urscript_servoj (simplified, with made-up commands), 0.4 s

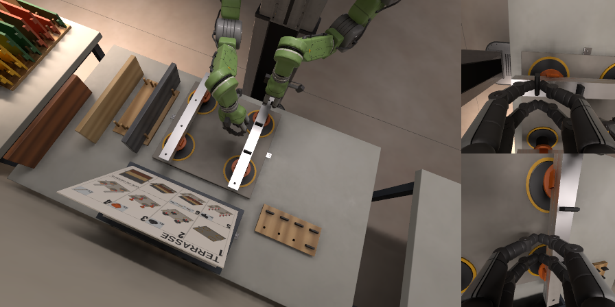R joints -18 -4 36 82 142 141 55, 456 -1 938, -3 29 -96, -7 95 29, 0, tips 19 -6 147, 18 7 147, -18 7 146, -18 -6 147. L joints -31 -53 71 93 56 -144 -90, 298 72 953, 1 1 -100, 100 3 1, 2, tips 19 7 146, 18 -11 146, -18 -4 145, -18 5 145. Torso joints 790. Base. Camera 821 72 1691, -33 -8 -94, -39 92 6
right: servoj([-0.3147, -0.0673, 0.6266, 1.4386, 2.4842, 2.4694, 0.9619])
right: rq_move(255)
right: set_thumb([0.019, -0.006, 0.147])
right: set_index([0.018, 0.007, 0.147])
right: set_middle([-0.018, 0.007, 0.146])
right: set_ring([-0.018, -0.006, 0.147])
left: servoj([-0.5378, -0.9283, 1.2449, 1.6280, 0.9851, -2.5211, -1.5750])
left: rq_move(251)
left: set_thumb([0.019, 0.007, 0.146])
left: set_index([0.018, -0.011, 0.146])
left: set_middle([-0.018, -0.004, 0.145])
left: set_ring([-0.018, 0.005, 0.145])
set_torso([0.790])
set_base([0.000, 0.000, 0.0000])

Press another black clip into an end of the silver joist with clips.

right: servoj([-0.4094, 0.0186, 0.4702, 1.4775, 2.7389, 2.2221, 1.3049])
right: set_thumb([0.019, -0.002, 0.145])
right: set_index([0.018, 0.000, 0.145])
right: set_middle([-0.018, 0.002, 0.145])
right: set_ring([-0.018, -0.001, 0.145])
left: servoj([-0.7581, -0.9755, 1.3048, 1.6015, 0.9788, -2.4966, -1.4040])
left: rq_move(255)
left: set_thumb([0.019, -0.017, 0.131])
left: set_index([0.018, 0.025, 0.124])
left: set_middle([-0.018, 0.029, 0.122])
left: set_ring([-0.018, -0.027, 0.123])
set_base([0.000, 0.000, -0.0001])
